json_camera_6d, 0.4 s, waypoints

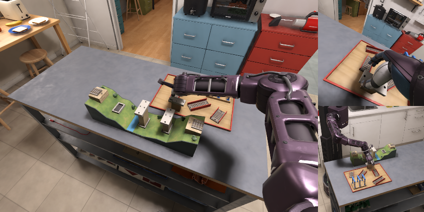R 68 -51 726, -26 52 81, 43 -68 59, 50, tips 12 8 105, 20 70 105, 5 72 105, -8 33 55, -18 33 50. Base. Head -12 49. Camera 602, 0 -65 -76
{"arm": {"position": [0.068, -0.051, 0.726], "rotation": [-0.861, -0.506, 0.047, 0.434, -0.685, 0.585], "gripper": 0.050, "thumb": [0.012, 0.008, 0.105], "index": [0.020, 0.070, 0.105], "middle": [0.005, 0.072, 0.105], "ring": [-0.008, 0.033, 0.055], "little": [-0.018, 0.033, 0.050]}, "base": [0.000, 0.000, 0.000], "head": [-0.215, 0.860]}

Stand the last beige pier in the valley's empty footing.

{"arm": {"position": [0.068, -0.043, 0.736], "rotation": [-0.861, -0.506, 0.047, 0.434, -0.685, 0.586], "gripper": 0.038, "thumb": [0.013, 0.014, 0.104], "index": [0.020, 0.067, 0.105], "middle": [0.005, 0.068, 0.105], "ring": [-0.008, 0.033, 0.054], "little": [-0.018, 0.033, 0.049]}, "base": [0.000, 0.000, 0.000], "head": [-0.216, 0.861]}
